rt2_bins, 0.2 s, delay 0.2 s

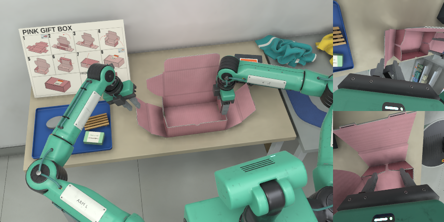R 608 -130 85, -1 0 -100, -99 10 1, 66. L 631 219 159, -7 -43 -90, -22 -87 44, 25. Base. Camera -208 282 1286, 57 -13 -81, -24 -97 -1

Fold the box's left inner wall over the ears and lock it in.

0 128 128 128 128 128 128 99 128 122 99 128 128 129 197 128 128 128
